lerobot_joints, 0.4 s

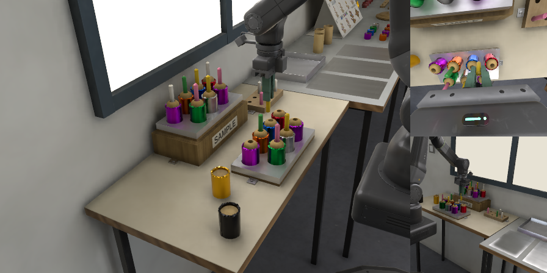R joints -1 26 102 0 52 1, 459 -59 149, 0 0 -100, 0 -100 0, 11. Torso joints 424. Base. Camera 60 863 607, 48 -72 -50, -85 -52 -7
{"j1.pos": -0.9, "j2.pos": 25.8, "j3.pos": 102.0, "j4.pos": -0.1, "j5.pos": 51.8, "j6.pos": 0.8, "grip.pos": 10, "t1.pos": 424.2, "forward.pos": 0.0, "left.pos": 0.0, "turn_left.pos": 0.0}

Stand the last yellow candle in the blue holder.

{"j1.pos": -4.2, "j2.pos": 23.2, "j3.pos": 104.9, "j4.pos": 0.3, "j5.pos": 51.8, "j6.pos": 3.8, "grip.pos": 6, "t1.pos": 424.2, "forward.pos": 0.0, "left.pos": 0.1, "turn_left.pos": 0.0}
